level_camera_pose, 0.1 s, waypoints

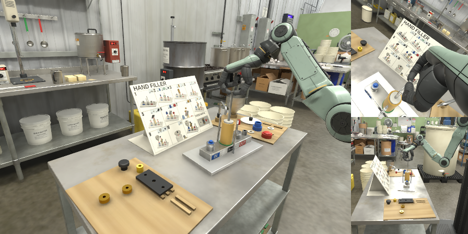R 218 188 741, -14 98 -12, -86 -6 51, 0, tips 22 41 129, 25 65 131, 8 54 76, -13 51 67. Base. Camera 437, 1 36 93, 100 -3 0
R555547435486598488414494551000t500500500i500500500m500500500r500500500 B500500500

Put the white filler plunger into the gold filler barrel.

R555558435486598488414494551000t501507496i501493496r500499501 B500500499
